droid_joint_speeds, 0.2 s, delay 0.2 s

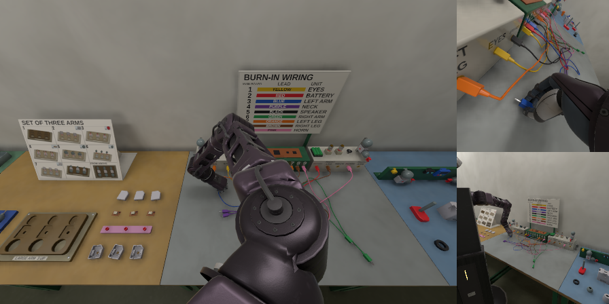R joints 70 52 -129 71 -90 65 5, 348 -431 14, 14 -6 -99, -92 -37 -11, 9, tips 13 26 104, 21 47 106, 6 49 105, -8 34 55, -18 33 50. Torso joints 750. Base. Head -60 46. Camera 91 -73 713, 35 -60 -72, -87 -50 0

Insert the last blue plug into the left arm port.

[0.31, 0.24, -0.02, 0.41, -0.11, 0.17, 0.10, 1.00, -0.001, -0.017, 0.008, 0.000, 0.000, 0.000, 0.000, 0.000, 0.000, 0.000, 0.000, 0.000, 0.000, 0.000, -0.007, 0.000, 0.000, 0.000, 0.00, 0.00, 0.00]
